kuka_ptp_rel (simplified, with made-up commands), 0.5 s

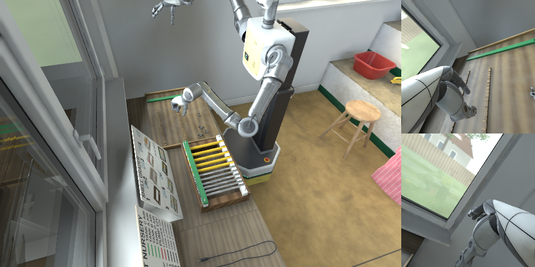R joints -12 128 29 112 -102 43 -115, 589 -354 492, 43 0 -90, 89 -15 43, 104, tips 9 -10 133, 25 112 135, 7 113 135, -11 113 131. L joints 36 38 -34 115 54 -77 4, 612 125 128, 1 1 -100, -59 81 0, 19, tips 15 -26 134, 17 -76 135, 7 -47 80, -11 -43 71. Torso joints 731. Base. Camera 810 1207 1101, -20 -66 -73, -96 28 0

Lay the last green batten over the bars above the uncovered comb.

R: PTP_REL {A1 0.06, A2 -0.05, A3 -0.01, A4 0.04, A5 -0.01, A6 0.05, A7 -0.01}
L: PTP_REL {A1 9.07, A2 -10.23, A3 -8.37, A4 -8.41, A5 4.78, A6 1.08, A7 -9.58}
L: GRIP(18.8)
